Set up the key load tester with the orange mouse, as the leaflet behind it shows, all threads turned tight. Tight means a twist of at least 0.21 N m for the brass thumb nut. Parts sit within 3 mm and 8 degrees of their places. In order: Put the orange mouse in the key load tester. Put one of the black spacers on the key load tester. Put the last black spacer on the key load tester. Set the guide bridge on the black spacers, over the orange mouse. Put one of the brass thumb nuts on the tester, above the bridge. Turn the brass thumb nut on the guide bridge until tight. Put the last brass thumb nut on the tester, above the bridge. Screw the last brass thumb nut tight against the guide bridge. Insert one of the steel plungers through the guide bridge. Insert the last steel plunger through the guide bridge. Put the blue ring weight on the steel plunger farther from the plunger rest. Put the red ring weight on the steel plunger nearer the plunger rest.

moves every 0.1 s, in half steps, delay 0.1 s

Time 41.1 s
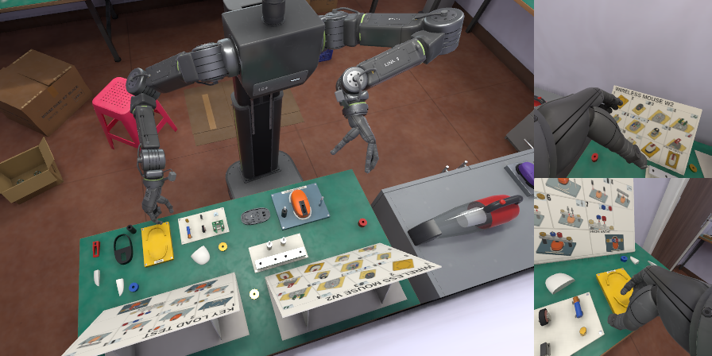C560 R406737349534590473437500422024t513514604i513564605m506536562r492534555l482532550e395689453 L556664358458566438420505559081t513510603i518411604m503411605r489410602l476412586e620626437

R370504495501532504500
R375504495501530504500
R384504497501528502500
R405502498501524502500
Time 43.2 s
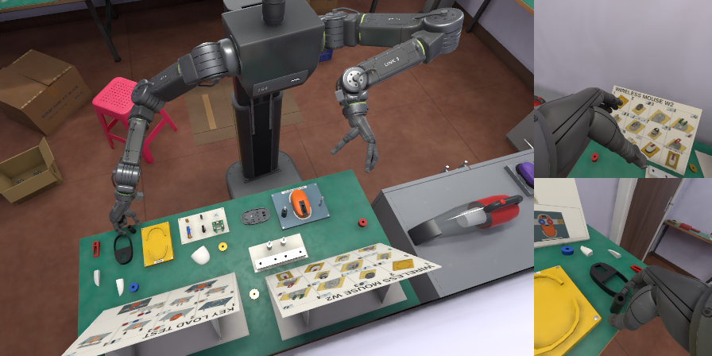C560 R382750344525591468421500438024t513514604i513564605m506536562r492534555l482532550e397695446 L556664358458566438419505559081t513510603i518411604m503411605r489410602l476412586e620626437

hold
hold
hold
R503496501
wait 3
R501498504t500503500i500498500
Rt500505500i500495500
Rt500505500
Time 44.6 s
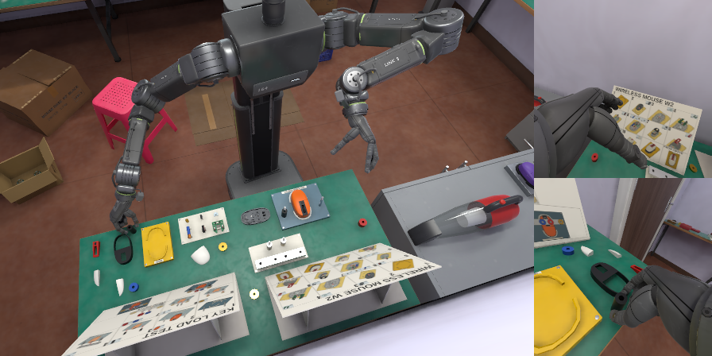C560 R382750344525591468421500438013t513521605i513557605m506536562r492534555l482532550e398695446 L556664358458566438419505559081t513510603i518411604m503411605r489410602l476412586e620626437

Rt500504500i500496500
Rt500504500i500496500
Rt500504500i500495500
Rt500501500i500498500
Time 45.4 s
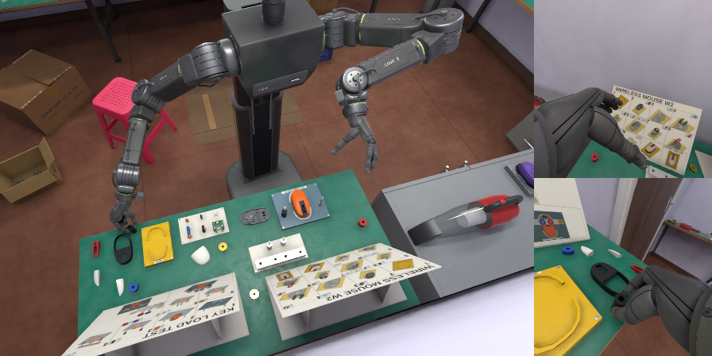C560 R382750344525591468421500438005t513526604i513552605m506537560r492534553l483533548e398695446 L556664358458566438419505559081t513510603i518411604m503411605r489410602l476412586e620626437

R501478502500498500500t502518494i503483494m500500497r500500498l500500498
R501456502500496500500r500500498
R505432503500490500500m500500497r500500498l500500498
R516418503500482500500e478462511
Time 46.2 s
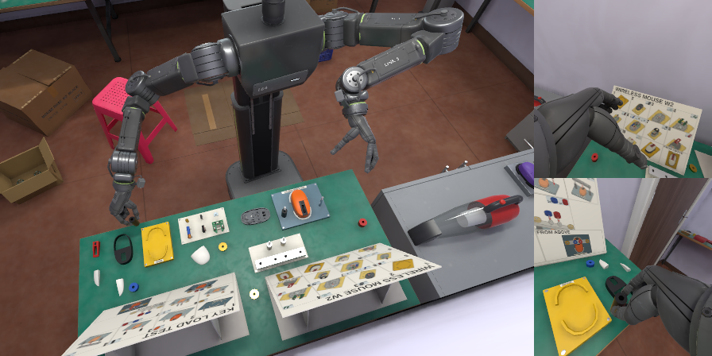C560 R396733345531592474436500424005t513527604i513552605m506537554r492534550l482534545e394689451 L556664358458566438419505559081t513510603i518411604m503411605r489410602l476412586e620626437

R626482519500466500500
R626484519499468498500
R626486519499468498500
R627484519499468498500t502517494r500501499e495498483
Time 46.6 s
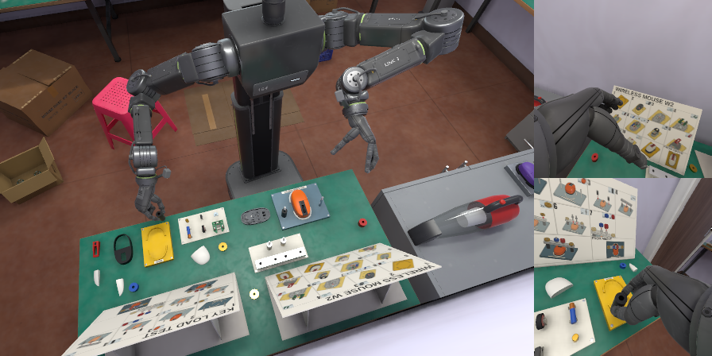C560 R419730349535592480452499412006t513527604i513552605m506538552r492535548l482535543e395689451 L556664358458566438419505559081t513510603i518411604m503411605r489410602l476412586e620626437

R627484519499466498500
R627484519499466498500
R627484517501466497500
R627484517502468499500
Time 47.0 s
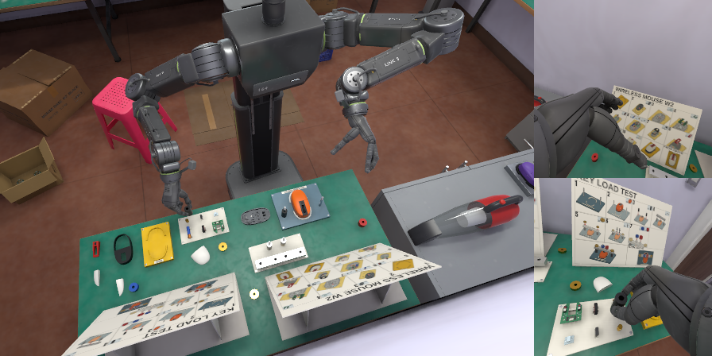C560 R442727352538592488472500404006t513527604i513552605m506538552r492536547l482535543e394690446 L556664358458566438419505559081t513510603i518411604m503411605r489410602l476412586e620626437

R627484517500468500500
R626484519499468498500e501506424
R627488519499466498500e507506414
R627490519499466498500e516510405
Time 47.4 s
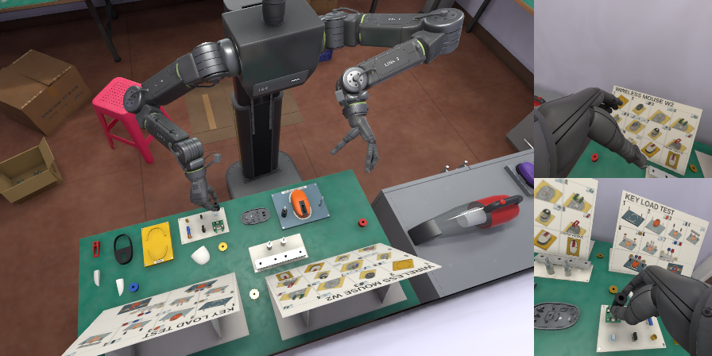C560 R468724356540592497494500400006t513527604i513552605m506538552r492536547l482535543e394692432 L556664358458566438419505559081t513510603i518411604m503411605r489410602l476412586e620626437

R627492517499466498500e527516399
R627496517499468498500e544532407
R627496517500468500500e566550416
R627496519500468500500
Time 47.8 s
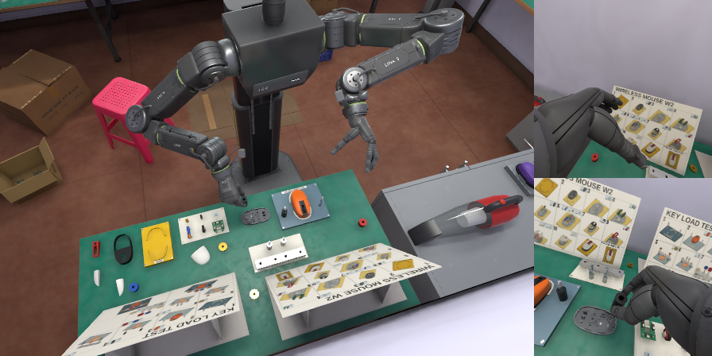C560 R491724359539592505514500401006t513527604i513552605m506538552r492536547l482535543e402698416 L556664358458566438419505559081t513510603i518411604m503411605r489410602l476412586e619626437

R629496518499466498500
R629496518501466497500
R631496517501466497500e593530423
R631496517499466498500e590510413
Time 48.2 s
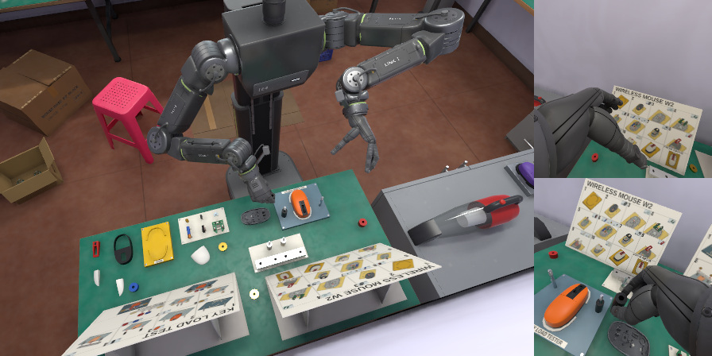C560 R511723362538592513532500405006t513527604i513552605m506538552r492536547l482535543e419707404 L556664358458566438419505559081t513510603i518411604m503411605r489410602l476412586e620626437

R629496518499468498500e589496411
R627496519500468500500e597500428
R623496518500468500500e604504444
R617498518499470498500e603506461
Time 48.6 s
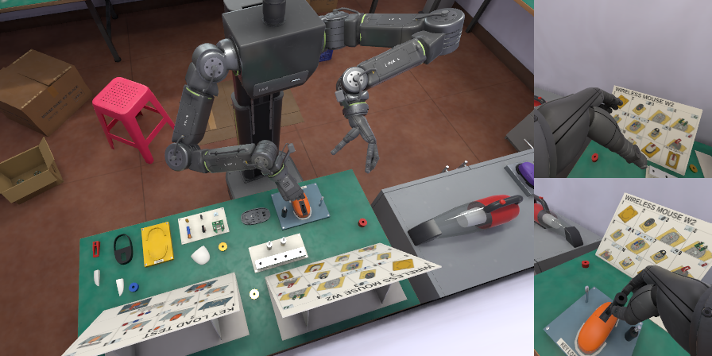C560 R535723365534592521551500414006t513527604i513552605m506538552r492536547l482535543e437708390 L556664358458566438419505559081t513510603i518411604m503411605r489410602l476412586e620626437

R599504515499476498500
R575512512499482498500
R546516506499488498500
R522514504
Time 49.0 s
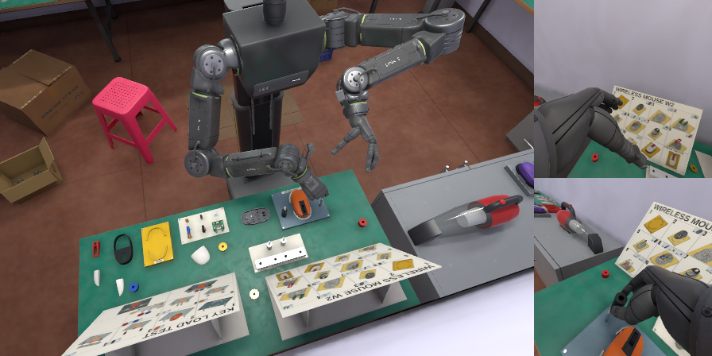C560 R550725367532591525562500421006t513527604i513552605m506538552r492536547l482535543e450709387 L557664358458566438419505559081t513510603i518411604m503411605r489410602l476412586e620626437

R507508502
R503506501
hold
hold
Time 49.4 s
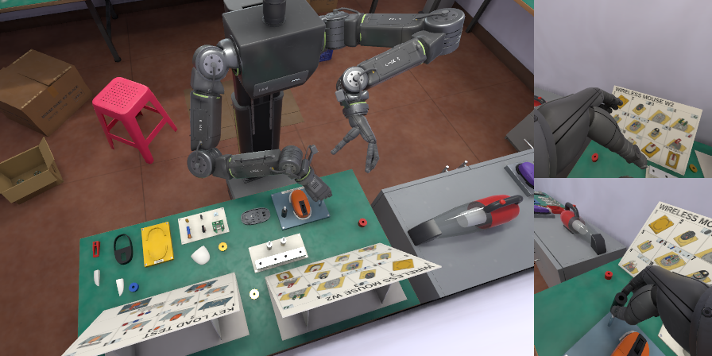C560 R551727367532591525562500422006t513527604i513552605m506538552r492536547l482535543e450709387 L556664358458566438419505559081t513510603i518411604m503411605r489410602l476412586e620626437

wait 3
R496498501
hold
R496500501
hold
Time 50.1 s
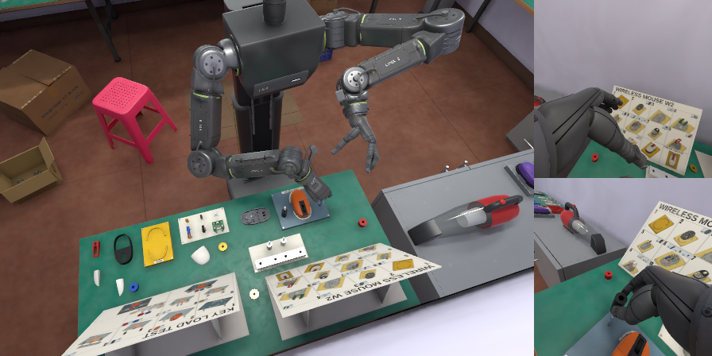C560 R550727367532591525562500422006t513527604i513552605m506538552r492536547l482535543e450709387 L557664358458566438419505559081t513510603i518411604m503411605r489410602l476412586e620626437

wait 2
R499500503498500501500
R499504503
R499506503
R498508501496500499500
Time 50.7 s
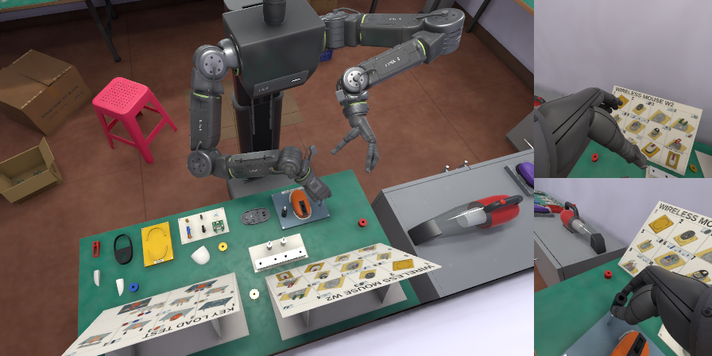C560 R550728367532592524562499422006t513527604i513552605m506538552r492536547l482535543e450709388 L557664358458566438419505559081t513510603i518411604m503411605r489410602l476412586e620626437

R498508501
R498510501
R499510503
R499512503
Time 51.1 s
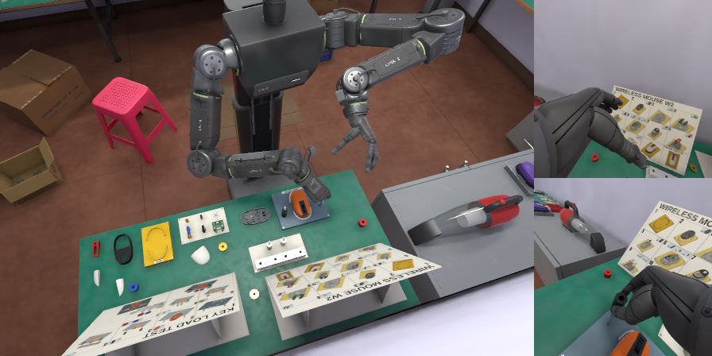C560 R550729367532592523562498422006t513527604i513552605m506538552r492536547l482535543e449710388 L556664358458566438419505559081t513510603i518411604m503411605r489410602l476412586e620626437

R499512503
R500510500
R500510500
R498510501
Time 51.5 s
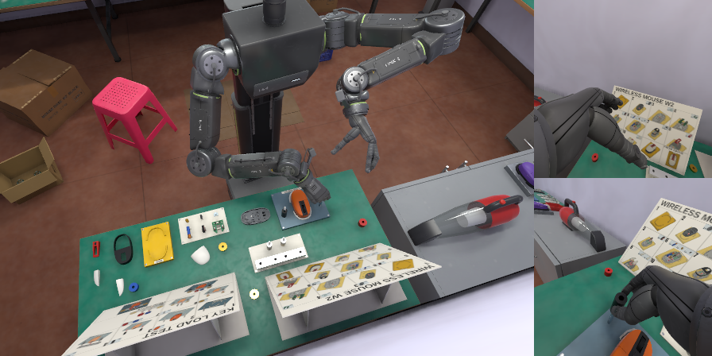C560 R550732367532592523562498422006t513527604i513552605m506538552r492536547l482535543e449711389 L557664358458566438419505559081t513510603i518411604m503411605r489410602l476412586e620626437

R499512503
R499512503
R499510503
R499510503
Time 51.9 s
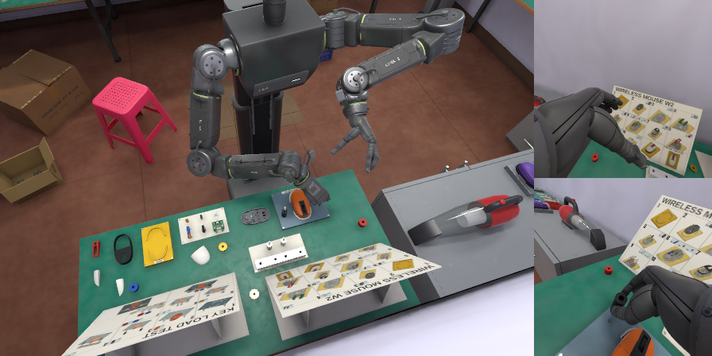C560 R550734367532592523562498422006t513527604i513552605m506538552r492536547l482535543e449711390 L557664358458566438419505559081t513510603i518411604m503411605r489410602l476412586e620626437

R499508503
Rt503516495i503482493
hold
hold
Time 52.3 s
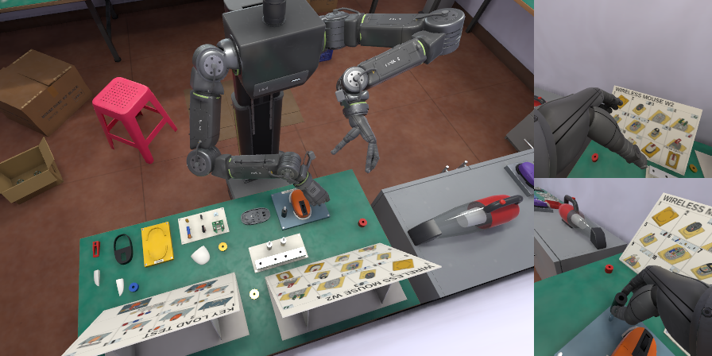C560 R550735367532592523562498422006t514526604i513552605m506538552r492536547l482535543e449712390 L557664358458566438419505559081t513510603i518411604m503411605r489410602l476412586e620626437

R498520501
R498542501
R499552503
R499548503
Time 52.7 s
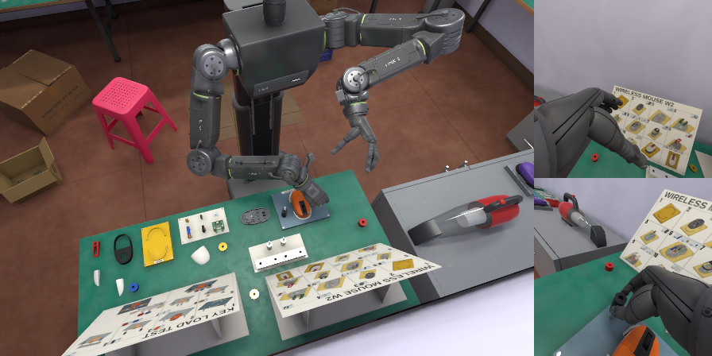C560 R550740367532592523562498422006t514526604i514552605m506538552r492536547l482535543e448713392 L557664358458566438419505559081t513510603i518411604m503411605r489410602l476412586e620626437

R499534503
R498522501
R498512501
R499506503
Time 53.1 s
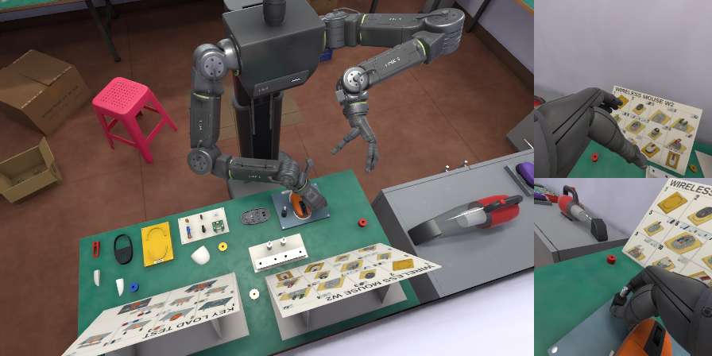C560 R550746367532592523562498422006t514526604i514552605m506538552r492536547l482535543e448714394 L557664358458566438419505559081t513510603i518411604m503411605r489410602l476412586e620626437

Rt500517494
R501500502
hold
hold
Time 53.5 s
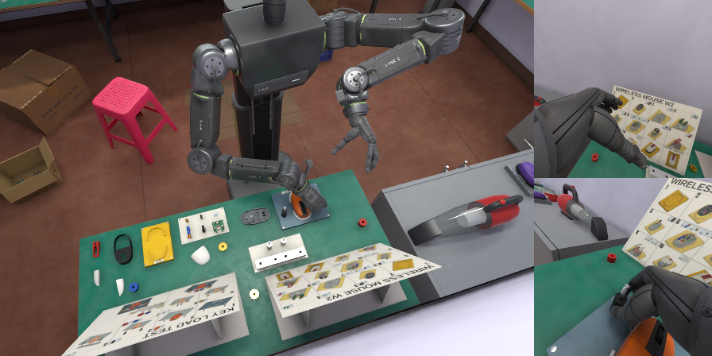C560 R550747367532592523562498422006t513526604i514552605m506538552r492536547l482535543e448714394 L557664358458566438419505559081t513510603i518411604m503411605r489410602l476412586e620626437

hold
R498498501t501509498i501491497
R498496501t501500500i500499500
Rt500499500i500501500
Rt500499500i500502500
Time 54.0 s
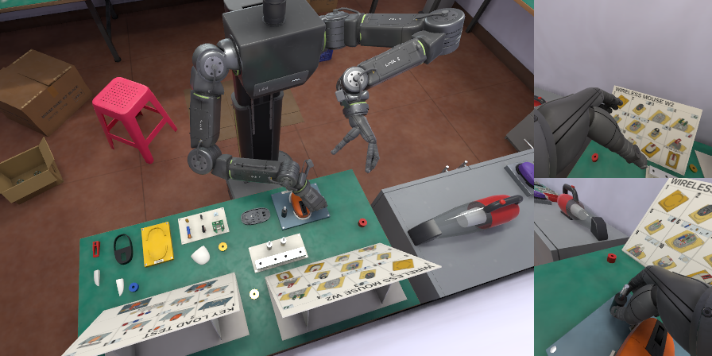C560 R550747367532592523562498422008t514525605i513553606m506538552r492536547l482535543e448714394 L557664358458566438419505559081t513510603i518411604m503411605r489410602l476412586e620626437

R499498503t500498500i500502500
Rt500498500i500502500
Rt500492500i500508500m500499504r500500501l500500502
Rt499491500i499510500m500499505r500498505l500499503
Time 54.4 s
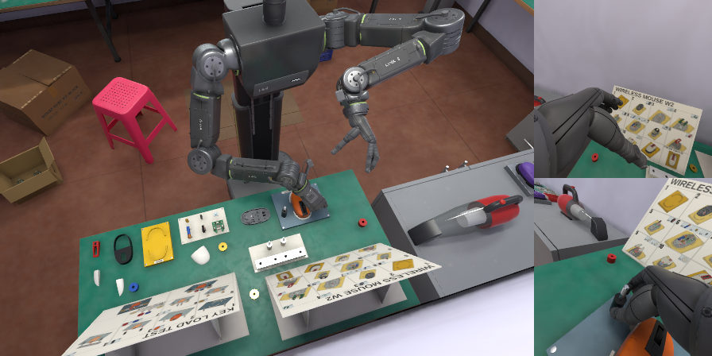C560 R550746367532592523562498422011t514523605i513555606m506538552r492536547l482535543e448714394 L557664358458566438419505559081t513510603i518411604m503411605r489410602l476412586e620626437

Rm500500506r500499504l500498505
Rm499500505
Rm499500505r500500502l500500502
Rl501500501
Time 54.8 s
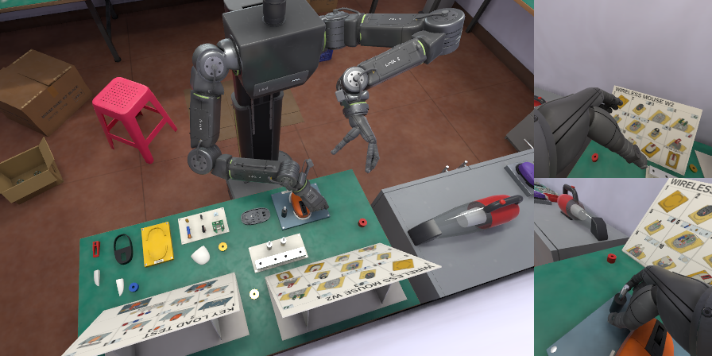C560 R550747367532592523562498422024t513514605i513565606m505537560r492535552l482533548e448714394 L557664358458566438419505559081t513510603i518411604m503411605r489410602l476412586e620626437

R496490499m500500502r500500502l501500501
R490472495
R479454486r500500502l500500502
R468440472499504503500
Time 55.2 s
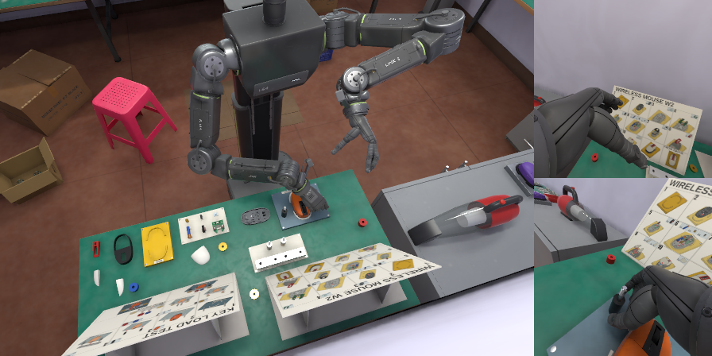C560 R549744366532592523562498421024t513514605i513565606m505537562r492535554l482533549e447713393 L557664358458566438419505559081t513510603i518411604m503411605r489410602l476412586e620626437

R456444453496508508500
R443462432492514513500r500499501e475468468
R436482415489520518500e476468470
R433494408488524521500
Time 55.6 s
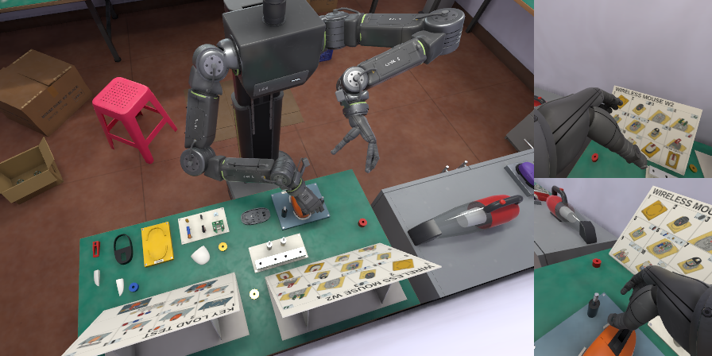C560 R541735356528594518557498418024t513514605i513565606m505537562r492534555l482533550e442707387 L556664358458566438419505559081t513510603i518411604m503411605r489410602l476412586e620626437

R444496421489520518500
R465498454493512513500
hold
hold
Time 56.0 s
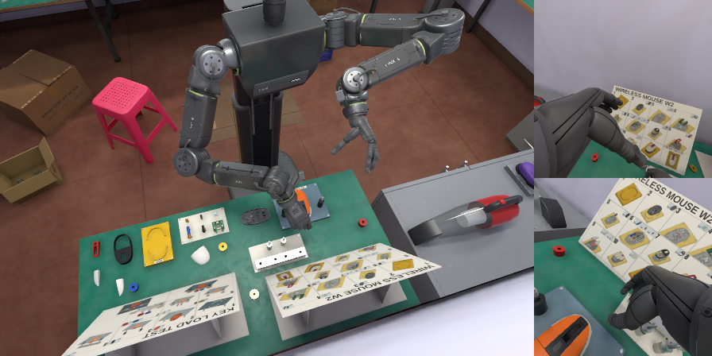C560 R531735343520597510548499412024t513514605i513565606m505537562r492534556l482533550e440705385 L556664358458566438419505559081t513510603i518411604m503411605r489410602l476412586e620626437

hold
R501500502
Rt500499500i500501500
Rt500495501i501506501m500500509
Rt500486501i503515501m499508526
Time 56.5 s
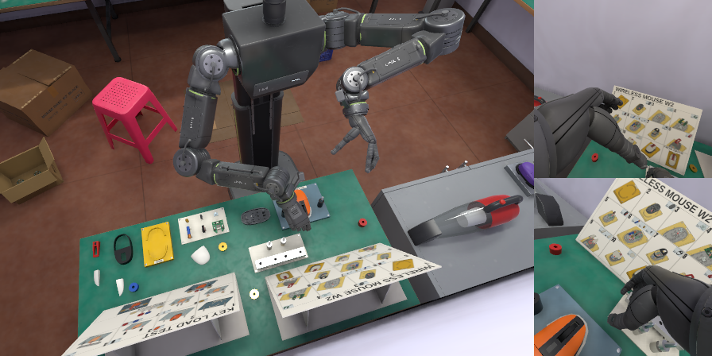C560 R531735343520597510548499412029t513511605i513569606m505536567r492534556l482533550e441705385 L556664358458566438419505559081t513510603i518411604m503411605r489410602l476412586e620626437

Rt500480499i505518500m499532539
Rt500481497i505515498m500545533
Ri505510497m501543517
Rm501527503
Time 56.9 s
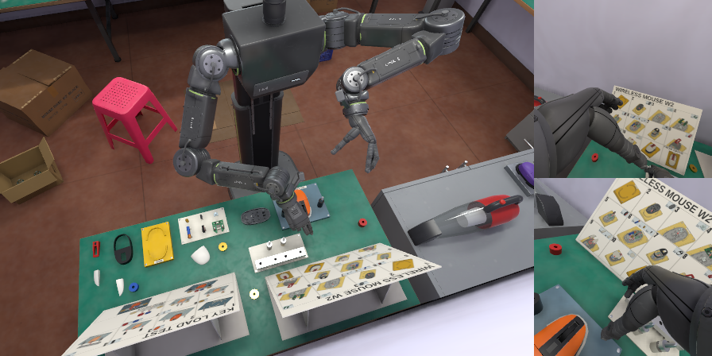C560 R531735343520597510548499412076t513492603i518584606m504577606r492534556l482533550e441705385 L556664358458566438419505559081t513510603i518411604m503411605r489410602l476412586e620626437

hold
Rt500499500
hold
R498498501t500505502i500501500m500497501
R483488478497504505500t500514502i500495500m500492501
